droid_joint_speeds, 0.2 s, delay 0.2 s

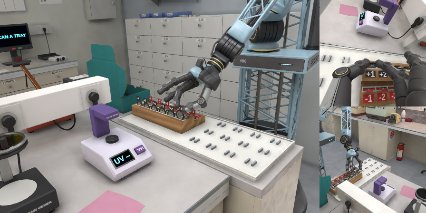R joints -46 44 -48 131 -4 -25 115, 732 -37 110, 71 -28 -65, -15 -96 25, 13, tips 0 -20 175, 30 95 176, 0 17 177, -30 94 177. Torso joints 597. Camera 1427 468 430, -70 -62 -35, -65 76 -5

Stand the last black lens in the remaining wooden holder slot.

[0.02, 0.04, 0.03, -0.01, 0.02, -0.03, 0.00, 1.00, 0.000, -0.019, 0.005, 0.000, 0.000, 0.000, 0.000, 0.027, 0.011, 0.000, 0.000, 0.000, 0.002]
